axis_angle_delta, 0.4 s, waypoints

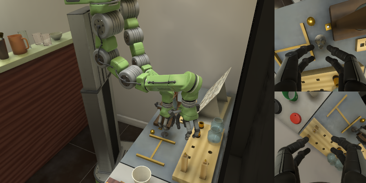R 457 -375 231, 0 0 -100, -47 88 0, 60, tips 18 -38 146, 18 38 146, -18 38 146, -18 -38 146. L 355 -137 52, -1 0 -100, 53 85 0, 33, tips 18 24 146, 18 -24 147, -18 -24 147, -18 24 147. Base. Camera 410 -1109 878, -20 84 -51, 98 19 -6

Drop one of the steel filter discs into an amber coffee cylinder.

right position: 0.0 0.0 0.0; rotation: -1.00 -0.06 0.04 0.1; gripper: 6.0; thumb: 0.0 0.0 0.0; index: 0.0 0.1 0.0; middle: 0.0 0.0 0.0; ring: 0.0 0.0 0.0
left position: 0.0 0.1 -0.8; rotation: -0.85 -0.47 -0.24 0.2; gripper: 3.3; thumb: 0.0 0.0 0.1; index: 0.0 0.0 0.0; middle: 0.0 0.0 0.0; ring: 0.0 0.0 0.0
base: 0.0 0.0 0.0
